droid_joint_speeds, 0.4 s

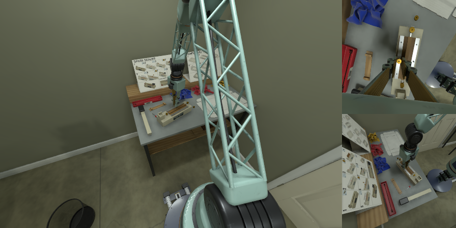R joints 12 44 104 0 32 63, 785 -156 116, 0 0 -100, -96 -27 0, 18. Torso joints 161. Camera 55 180 792, 65 -26 -71, -37 -93 0

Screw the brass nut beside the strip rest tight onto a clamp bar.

[0.00, 0.02, 0.00, 0.00, -0.03, 0.00, 0.95, 0.000]
